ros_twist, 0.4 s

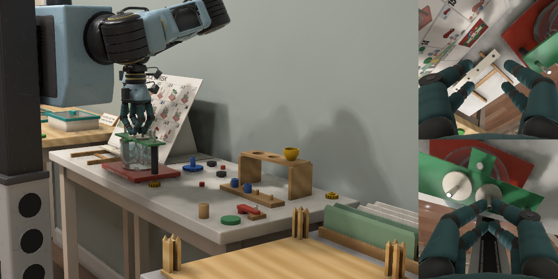R 329 63 139, -1 -2 -100, 14 -99 2, 0, tips 18 -7 131, 19 10 132, -19 5 130, -19 -5 130. L 458 237 171, 0 0 -100, -82 -57 0, 41, tips 18 29 131, 19 -28 131, -19 -29 131, -19 29 131. Base. Camera -755 -1329 430, 69 70 -18, 71 -70 0

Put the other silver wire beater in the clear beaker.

right_twist: {linear: {x: 0.001, y: 0.000, z: 0.026}, angular: {x: 0.00, y: 0.00, z: 0.00}}
right_gripper: {position: 0.006}
right_thumb: {thumb_x: 0.002, thumb_y: -0.046, thumb_z: 0.020}
right_index: {index_x: -0.003, index_y: 0.076, index_z: 0.040}
right_middle: {middle_x: 0.000, middle_y: 0.061, middle_z: 0.031}
right_ring: {ring_x: 0.000, ring_y: -0.058, ring_z: 0.030}
left_twist: {linear: {x: 0.000, y: 0.000, z: 0.000}, angular: {x: 0.00, y: 0.00, z: 0.00}}
left_gripper: {position: 0.041}
left_thumb: {thumb_x: 0.000, thumb_y: 0.000, thumb_z: 0.000}
left_index: {index_x: 0.000, index_y: 0.000, index_z: 0.000}
left_middle: {middle_x: 0.000, middle_y: 0.000, middle_z: 0.000}
left_ring: {ring_x: 0.000, ring_y: 0.000, ring_z: 0.000}
cmd_vel: {linear: {x: 0.000, y: 0.000}, angular: {z: 0.000}}
